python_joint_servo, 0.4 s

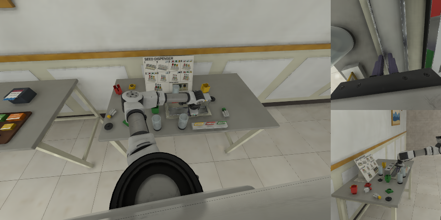R joints -19 81 105 101 115 76 6, 703 -262 37, 22 -1 -97, 97 -7 22, 14. Torso joints 673. Base. Head -8 52. Camera 244 -11 707, 61 -9 -79, -15 -99 0
arm.servo_j([-0.336, 1.421, 1.831, 1.768, 2.002, 1.325, 0.109])
arm.gripper.move(0.014)
torso.move(0.673)
base.move(0.000, 0.000, 0.000)
head.move(-0.147, 0.911)

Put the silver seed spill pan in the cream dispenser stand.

arm.servo_j([-0.340, 1.430, 1.855, 1.800, 2.104, 1.302, 0.049])
arm.gripper.move(0.013)
